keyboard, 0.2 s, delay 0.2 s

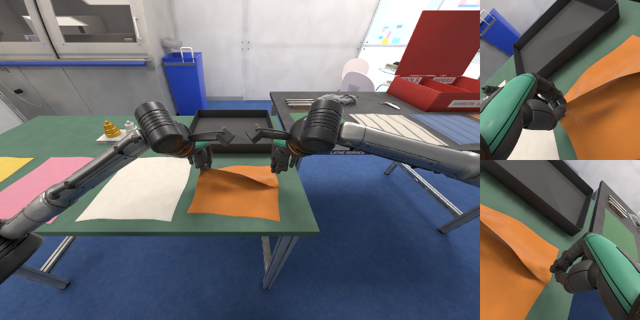R 104 321 324, -3 100 -1, -2 1 100, 0, tips 11 45 122, 23 49 125, 4 59 125, -13 53 122, -28 55 110. L -100 323 326, 2 100 -1, -7 0 -100, 0, tips 17 -53 119, 21 -65 125, 4 -66 123, -12 -64 122, -28 -66 109. Base. Head 0 28. Camera 394, 0 66 75, 100 0 0

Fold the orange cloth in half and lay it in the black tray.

R> a3 f3 w1 k2 z71 thumb 1 -5 0 index -1 4 -1 middle 0 7 0 little 0 2 -1 L> d1 f10 s8
